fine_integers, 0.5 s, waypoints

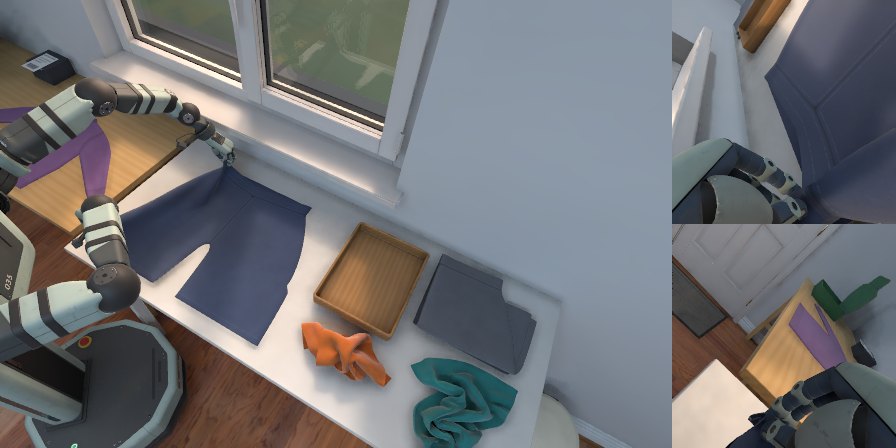R 212 206 111, -9 8 -99, -61 78 12, 0, tips 16 40 101, 19 50 106, 7 46 105, -10 42 102. L 588 444 70, 2 12 -99, -87 50 4, 0, tips 14 -40 102, 18 -50 106, 1 -43 104, -10 -40 102. Base. Camera 631 -568 1028, 21 56 -80, 96 -27 7
21229,20575,11137,10105,-29084,-1696,0,1577,4017,10147,1909,5008,10604,697,4589,10489,-1041,4167,10189,58807,44431,6953,-15319,26575,1418,0,1437,-3965,10221,1840,-5048,10637,135,-4260,10415,-1043,-3962,10187,0,0,0

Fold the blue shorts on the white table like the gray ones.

23721,18225,15894,9965,-28675,-2784,0,1976,7178,7836,1606,2181,9088,458,3433,9851,-1030,4185,10251,59984,43134,9439,-15247,26341,2614,0,1949,-7354,7696,1575,-2036,9020,420,-3297,9804,-1044,-3962,10190,-2,9,-1
